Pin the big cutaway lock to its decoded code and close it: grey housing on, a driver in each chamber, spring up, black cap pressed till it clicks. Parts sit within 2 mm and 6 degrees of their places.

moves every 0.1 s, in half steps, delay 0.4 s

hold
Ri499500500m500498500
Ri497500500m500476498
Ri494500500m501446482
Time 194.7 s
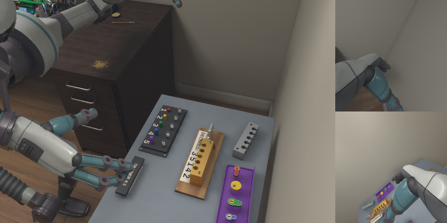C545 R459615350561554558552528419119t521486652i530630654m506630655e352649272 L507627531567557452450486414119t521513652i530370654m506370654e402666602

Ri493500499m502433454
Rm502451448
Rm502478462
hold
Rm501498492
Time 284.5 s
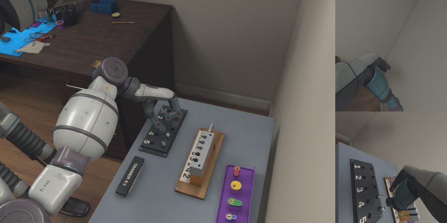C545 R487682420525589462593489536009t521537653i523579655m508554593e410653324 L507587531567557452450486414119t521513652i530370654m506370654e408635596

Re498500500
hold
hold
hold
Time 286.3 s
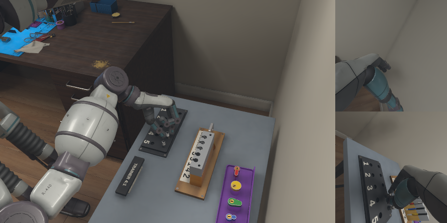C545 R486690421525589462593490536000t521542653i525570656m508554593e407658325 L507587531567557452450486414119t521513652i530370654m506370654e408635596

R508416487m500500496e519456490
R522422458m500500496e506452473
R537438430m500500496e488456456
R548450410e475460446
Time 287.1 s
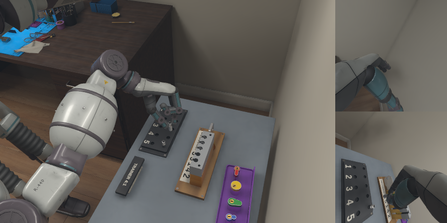C545 R490671413525589462593490536000t521543652i525569655m508554585e409647319 L507587531567557452450486414119t521513652i530370654m506370654e408635596

R542492441e483488478
R533512462m500502498
R525520481
R513516496
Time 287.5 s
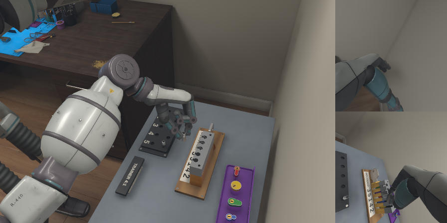C545 R501661391524589462593490536000t521543652i525569655m509554581e402638308 L507587531567557452450486414119t521513652i530370654m506370654e408635596

hold
hold
R498500500
hold
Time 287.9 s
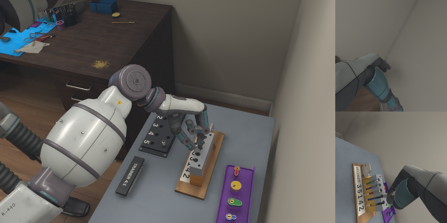C545 R507663384525589462593490536000t521543652i525569655m509556579e401639306 L507587531567557452450486414119t521514652i530370654m506370654e408635596

hold
hold
R502504502
R502506502
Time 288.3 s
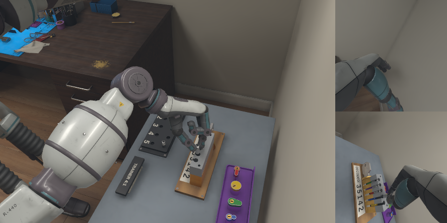C545 R508663384525589462593489536000t521543652i525569655m509556579e401639307 L507587531567557452450486414119t521513652i530370654m506370654e408635596

R502510500
R502514500
R500518500
R500518500
R500516498
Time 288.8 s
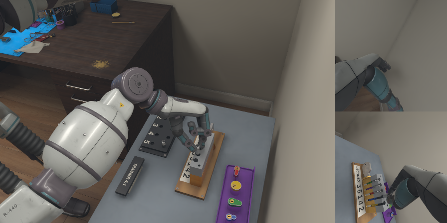C545 R508664384525589462593489536000t521543652i525569655m509556579e401640307 L507587531567557452450486414119t521514652i530370654m506370654e408635596

R500514500
R500508500
R500504500
hold
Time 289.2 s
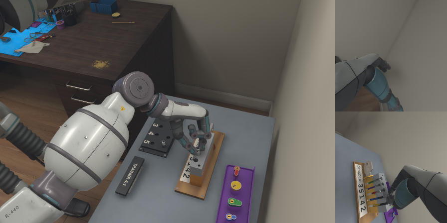C545 R508667384525589462593489536000t521543652i525569655m509556579e400641307 L507587531567557452450486414119t521514652i530370654m506370654e408635596

hold
R500500500
hold
hold
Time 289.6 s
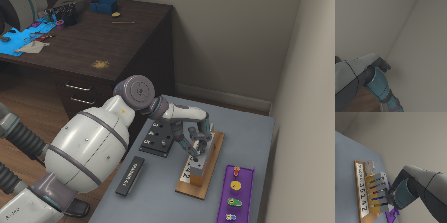C545 R508669384525589462593489536000t521543652i525569655m509556579e400642307 L507587531567557452450486414119t521513652i530370654m506370654e408635596

Rt501504499i501496499
Rt500501500i500499500
Rt500499500i500501500
Rt500499500
Rt500499500i500501500
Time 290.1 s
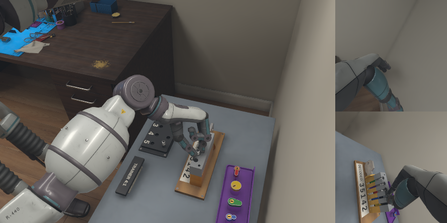C545 R508669384525589462593489536000t521543652i525569655m509556579e400642307 L507587531567557452450486414119t521513652i530370654m506370654e408635596

Rt500499500i500501500
Rt500495500i499505500m500500501
Rt500494500i499508499m500501504
Ri499507500m500498508
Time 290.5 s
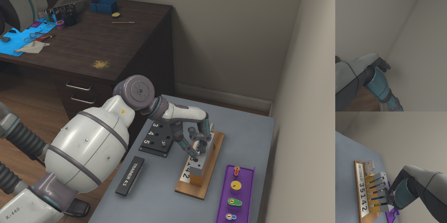C545 R508669384525589462593489536001t521542653i524571655m509556579e400642307 L507587531567557452450486414119t521513652i530370654m506370654e408635596

Rt500498500m500496507
R495490505t501501500m500499508
R488474513
R472478529m499502505e509490505
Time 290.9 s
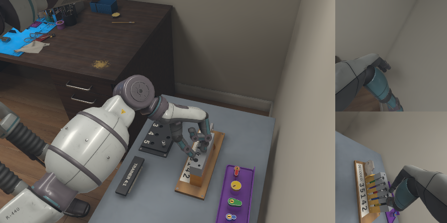C545 R508669384525589462593489536010t521536653i524577654m509556583e400642307 L507587531567557452450486414119t521513652i530370654m506370654e408635596

R451506550e507506511
R435534566m500500502e506526519
R430546573502502502500e507538525
R430550573e508542529
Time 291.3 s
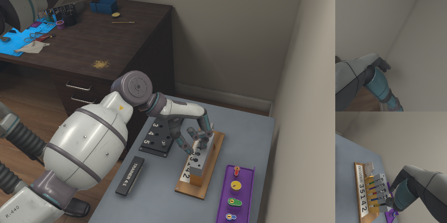C545 R505666387525589462593489536009t521537653i523579655m509555591e401641307 L507587531567557452450486414119t521513652i530370654m506370654e408635596

R432550572e508542531
R442554557
R461558539
R479556521
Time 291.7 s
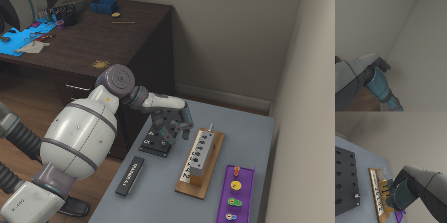C545 R493673400524590463593489535009t522537653i523579655m509555593e401646310 L507587531567557452450486414119t521514652i530370654m506370654e408635596

R493548509
R500532502
R500516500
hold
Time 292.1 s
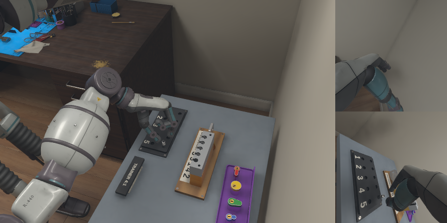C545 R482686411524590463593489535009t522537653i523579655m509555593e401656317 L507587531567557452450486414119t521513652i530370654m506370654e408635596

hold
hold
hold
Rt500502501i501496500
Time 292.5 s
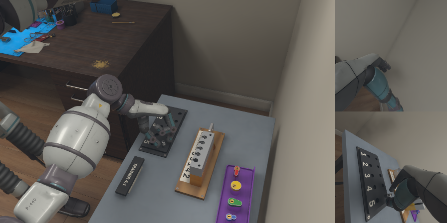C545 R482690411524590463593490535009t522537653i523579655m509555593e400659317 L507587531567557452450486414119t521513652i530370654m506370654e408635596

R500502500t500503501i501495500
Rt500504500i501495500
Rt499505500i500495500
Rt499505500i500495500
Rt500504500i500495500
Rt500505500i501494500
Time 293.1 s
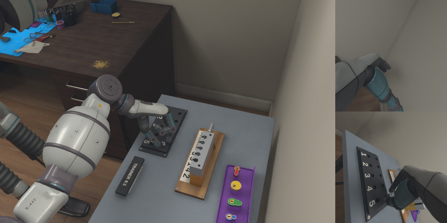C545 R482690411524590463593490535005t522539654i524575655m509555593e400659317 L507587531567557452450486414119t521513652i530370654m506370654e408635596

Rt501503499i501496499
Rt501507498i501493497m500500497
R500498500t501510497i501491496m500499496
R500482500t501510497e507486495
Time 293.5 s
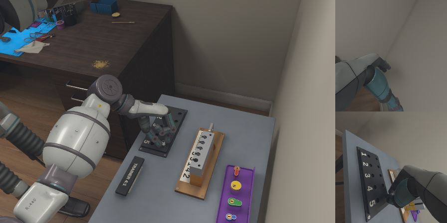C545 R482690411524590463593490535000t521543654i524571656m509555593e400659317 L507587531567557452450486414119t521513652i530370654m506370654e408635596

R500460498t502511497i502490497m500500496e513476496
R503434496m500500496e519466494
R506420489t502510497m500500496e519460492
R523420465m500500496e509454479
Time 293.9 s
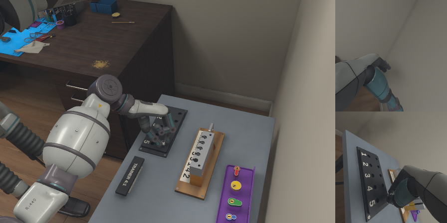C545 R482690411524590463593490535000t521544653i524570655m509554589e400659317 L507587531567557452450486414119t521513652i530370654m506370654e408635596

R540434439e493454465
R553448420m500500496e481458457
R555454417e477460457
R555458419500498500500m500501497
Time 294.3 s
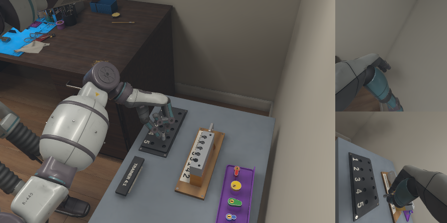C545 R483676410524590463593489535000t521545653i525570655m509554585e403652316 L507587531567557452450486414119t521514652i530370654m506370654e408635596

R553462422
R549476434
R543494447
R535510466
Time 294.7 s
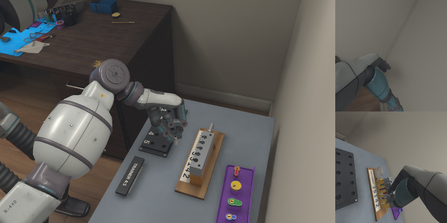C545 R495664391524590463593490535000t521545653i525570655m509554580e400641306 L507587530567557452450486414119t521513652i530370654m506370654e408635596

R524520483
R513516494
hold
hold
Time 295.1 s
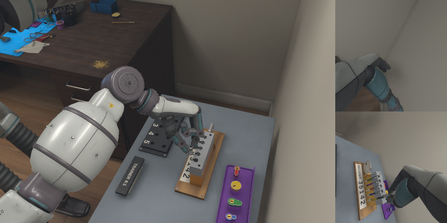C545 R504661381524590463593490536000t521545653i525570655m509555579e397639303 L507587531567557452450486414119t521513652i530370654m506370654e408635596

hold
hold
hold
R500504502
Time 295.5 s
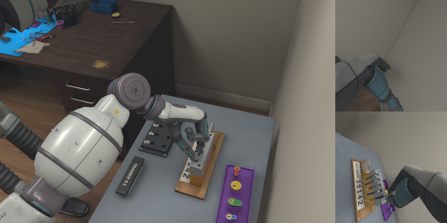C545 R506663379524590463593490536000t521545653i525570655m509555579e397640303 L507587531567557452450486414119t521513652i530370654m506370654e408635596

R500506502500500498500
R500512502e498500498
R500514500
R502516500t503510497m500501499
R502518500
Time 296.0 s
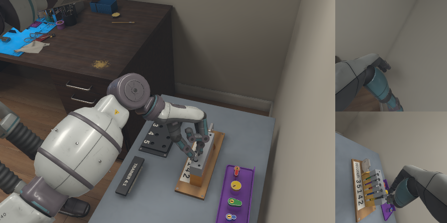C545 R506664379525590463593489536000t521545653i525570655m509555579e397640303 L507587531567557452450486414119t521513652i530370654m506370654e408635596

R500518500
R500514500
R500508500
hold
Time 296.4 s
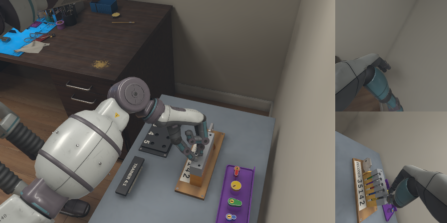C545 R506667380525589463593489536000t521545653i525570655m509556579e396641303 L507587531567557452450486414119t521513652i530370654m506370654e408635596

hold
hold
hold
Rt501505499i500495499
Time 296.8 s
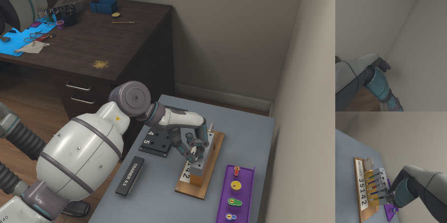C545 R506669380525589463593489536000t521545653i525570655m509556579e396642303 L507587531567557452450486414119t521513652i530370654m506370654e408635596

Rt500499500i500499500
Ri500501500
Rt500499500
Ri500501500
Rt500499500i500501500
Rt500495499i499505499m500500501
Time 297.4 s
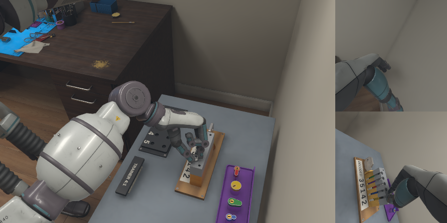C545 R506669380525589463593489536000t521544653i524571656m509556579e396642303 L507587531567557452450486414119t521513652i530370654m506370654e408635596

Rt501491500i499510499m500499506
Rt500490500i498511499m500498509
Rt500489500i498511500m500496507
Rt500489500i498510500m500499506
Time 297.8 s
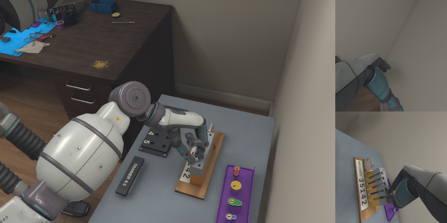C545 R506669380525589463593489536001t521542653i525572656m509556579e396642303 L507587531567557452450486414119t521513652i530370654m506370654e408635596

Ri499509500m500501506
hold
Rm500500503
Rm500500501
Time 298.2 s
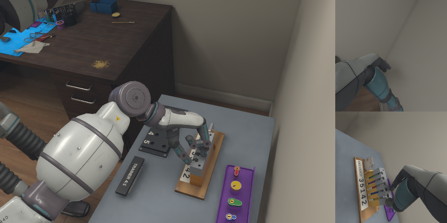C545 R506669380525589463593489536018t521531653i523585655m509553587e396642303 L507587531567557452450486414119t521514652i530370654m506370654e408635596

hold
R496490499
R492470501
R473464503500508502500
R445476507499522504500
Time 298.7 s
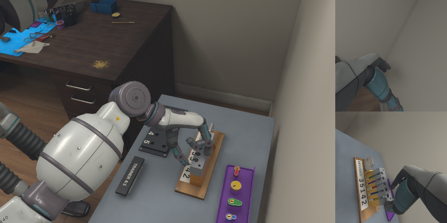C545 R506669380525589463593489536028t521524653i522592655m509554593e396642303 L507587531567557452450486414119t521513652i530370654m506370654e408635596

R422494512497532504500e505502507
R412504513497534504500e507508511
R410508512497536506500e508514513
R408514510499536508500e512520518
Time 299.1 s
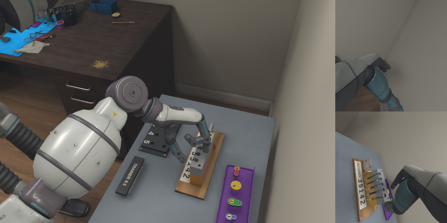C545 R502664380523590462594489532029t521524653i522592655m509554593e396641303 L507587531567557452450486414119t521513652i530370654m506370654e408635596

R412516511499538506500e515522522
R414528511499538508500e515528526
R428542513499536508500e522490515
R444558511499534506500e533432498
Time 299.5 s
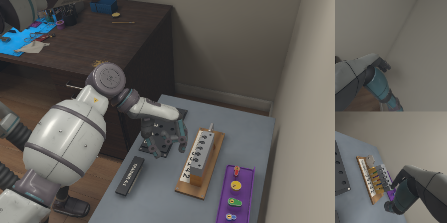C545 R483665382511590457599492508029t521524653i522592655m509554593e397643305 L507587531567557452450486414119t521513652i530370654m506370654e408635596

R459566505497532506500e541406495
R467564502499530506500e538420503
R475554503501522506500e529444508
R482540502501512504500e518460504
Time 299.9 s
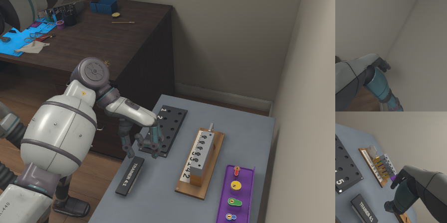C545 R467672384497590457598495483029t521524653i522592655m509554593e400641307 L507587531567557452450486414119t521514652i530370654m506370654e408635596

R486526500e510472501
R492512501e504486499
hold
R502500500
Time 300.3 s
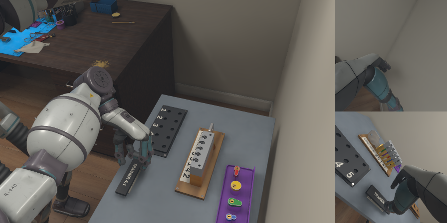C545 R460684385487590458594498466029t521524653i522592655m509554593e407627308 L507587531567557452450486414119t521513652i530370654m506370654e408635596

hold
hold
hold
hold
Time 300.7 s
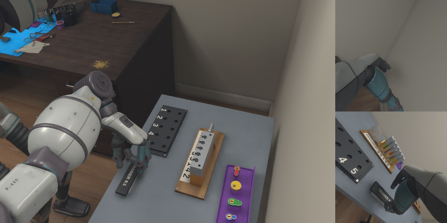C545 R458686385486590458594498465029t521524653i522592655m509554593e407626308 L507587531567557452450486414119t521514652i530370654m506370654e408635596

R497518496e500490498
R497536492500502500500e502480498
R497540492e508472501
R499532496e511470506
R500520500e508482503
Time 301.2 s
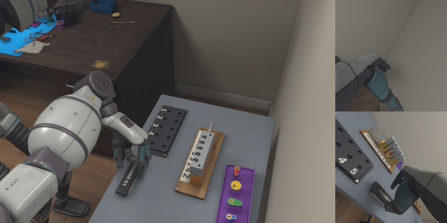C545 R459686385486590459594498465029t521524653i522592655m509554593e407626308 L507587531567557452450486414119t521513652i530370654m506370654e408635596

R500506500e502492500
R500500500
hold
hold
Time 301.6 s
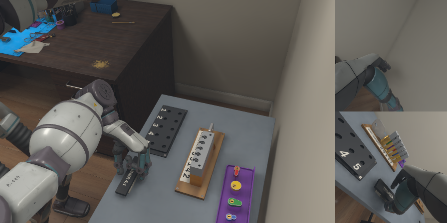C545 R458694383485590458593498464029t521524653i522592655m509554593e409620308 L507587531567557452450486414119t521513652i530370654m506370654e408635596

hold
R498498502t500504500i500497500e504490503
R498496502t500505500i500495500e506482503
Rt500505500e506484503
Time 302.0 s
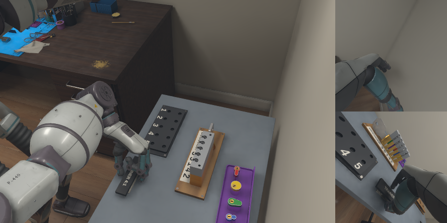C545 R458695383486590459593498464029t521524653i522592655m509554593e409620308 L507587531567557452450486414119t521514652i530370654m506370654e408635596

Rt500504500i501495500
Rt500504500i501496500
Rt500504500i501496500
Rt500504500i500496500
Rt500499500i499500500
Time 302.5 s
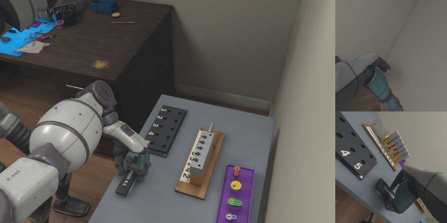C545 R458694383486590459593498464022t522529653i522588655m509554593e410617308 L507587531567557452450486414119t521514652i530370654m506370654e408635596

Rt500504499i500496499m500500499
Rt500510498i501490498m500500496
Rt501514497i502487497
R500496500m500500496
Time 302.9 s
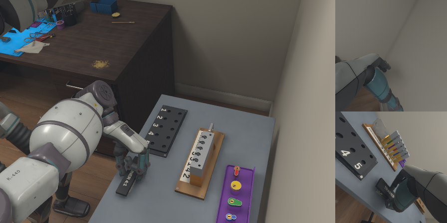C545 R458694383486590459593498464017t522532653i523584655m509554593e410617308 L507587531567557452450486414119t521513652i530370654m506370654e408635596

R500482500t501514497i502487497m500500496e506472503
R500462500m500500496e512436504
R500436500m500500496e513394506
R500418500m500500496e512364514
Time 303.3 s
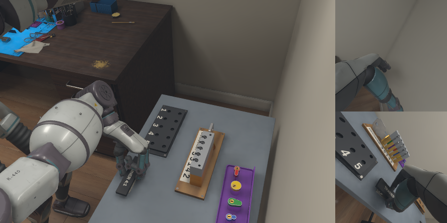C545 R458694383486590459593498464015t521533653i523583654m509554589e410617308 L507587531567557452450486414119t521513652i530370654m506370654e408635596

R508402501e504364515
R522404503m500500496e497402510
R554426507e506442519
R583456511
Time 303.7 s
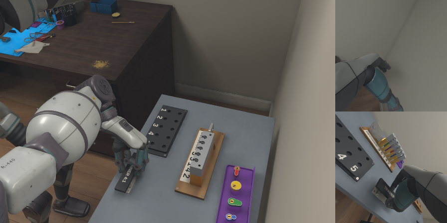C545 R458687383486590459593498464015t521533653i523583655m509554585e412605309 L507587531566557452450486414119t521513652i530370654m506370654e408635596

R601480513m500501498
R607494514e533504539
R607500514e535500543
R607500514e536502547
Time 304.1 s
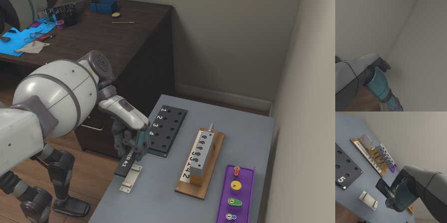C545 R465667384486590459593498464015t521533653i523583655m509555580e413583313 L507587531567557452450486414119t521514652i530370654m506370654e408635596

R603500514e534510545
R597502513e532510545
R586504509
R572504507
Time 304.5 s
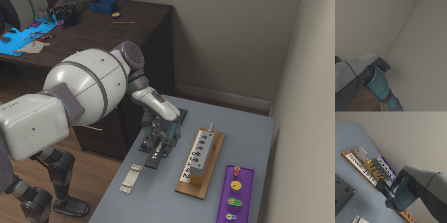C545 R485666387484590459593499464015t521533653i523583655m509556578e419583320 L507588531566558452450486414119t521513652i530370654m506370654e408635596

R550508507
R532512504
R516510502
hold
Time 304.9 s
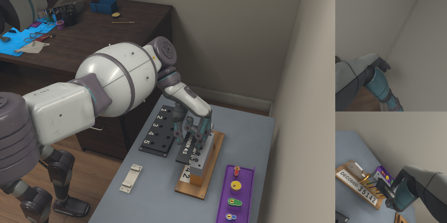C545 R505665389484590459593499463015t521533653i523583655m509556578e426584329 L507587531567557452450486414119t521513652i530370654m506370654e408635596

hold
hold
hold
hold
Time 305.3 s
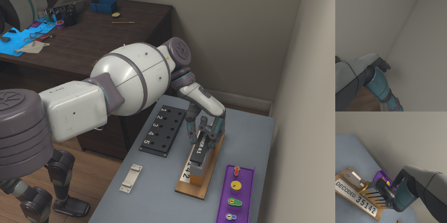C545 R513667390485590459593499464015t521533653i523583655m509556578e429587333 L507587531567557452450486414119t521514652i530370654m506370654e408635596

hold
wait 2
R499500496500502498500
R497500494
R497502496498502498500
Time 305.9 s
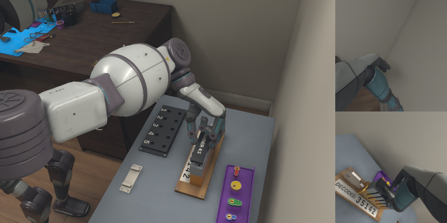C545 R513667390486590459593498464015t521533653i523583655m509556578e429587333 L507587531567557452450486414119t521513652i530370654m506370654e408635596

R498506498
R500508500
R502508500
R500508500e502500502
R500508500e502500502
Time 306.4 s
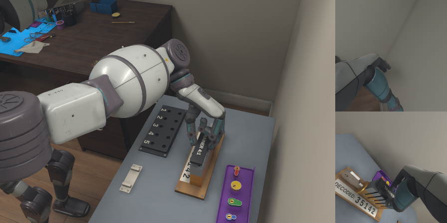C545 R512668389486590458593497463015t521533653i523583655m509556578e428588333 L507587531567557452450486414119t521514652i530370654m506370654e408635596

R500506500e500500500
hold
hold
hold
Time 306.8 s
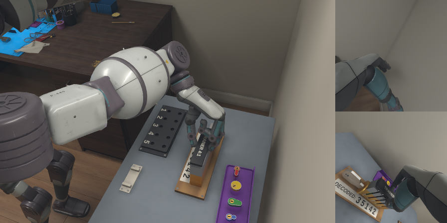C545 R512670389486590458593497463015t521534653i523583655m509556578e429588333 L507588531566557452450486414119t521513652i530370654m506370654e408635596

hold
hold
hold
Rt501507499i501493499
